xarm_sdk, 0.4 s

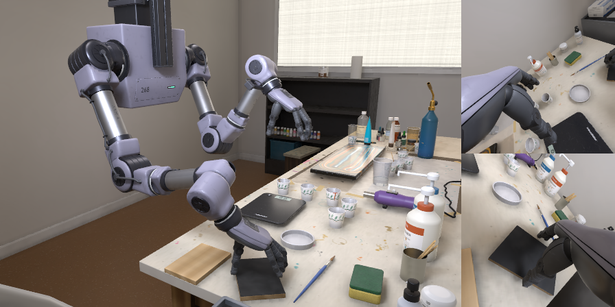R 590 -235 33, 0 -1 -100, 77 64 0, 94, tips 15 1 127, 26 107 124, 5 113 122, -16 102 122, -38 96 106. L 510 97 288, 0 0 -100, -100 0 0, 96, tips 15 12 123, 26 -105 124, 5 -106 125, -16 -106 122, -40 -102 103. Base. Camera 963 -888 510, -54 80 -26, 83 55 -1
right.set_servo_cartesian([590.0, -235.3, 33.3, -179.7, 0.2, 129.9])
right.set_gripper_position(828)
right.move_thumb(15.1, 1.4, 126.5)
right.move_index(26.1, 107.0, 123.8)
right.move_middle(5.0, 112.9, 122.0)
right.move_ring(-15.7, 101.9, 121.9)
right.move_little(-38.5, 96.2, 106.1)
left.set_servo_cartesian([509.7, 96.7, 288.0, -180.0, 0.2, -89.9])
left.set_gripper_position(850)
left.move_thumb(15.0, 11.9, 123.1)
left.move_index(25.9, -105.4, 124.4)
left.move_middle(5.0, -106.2, 125.3)
left.move_ring(-16.1, -106.3, 121.7)
left.move_little(-39.7, -102.0, 103.2)
base.move(0.0, 0.0, 0.0)

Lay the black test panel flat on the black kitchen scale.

right.set_servo_cartesian([590.3, -233.0, 34.2, -179.5, 0.3, 129.9])
right.set_gripper_position(850)
right.move_thumb(15.1, -17.7, 119.9)
right.move_index(27.1, 115.5, 119.6)
right.move_middle(5.0, 116.9, 119.3)
right.move_ring(-16.7, 113.2, 117.7)
right.move_little(-40.8, 107.7, 99.5)
left.set_servo_cartesian([509.7, 96.7, 287.8, -180.0, 0.2, -89.9])
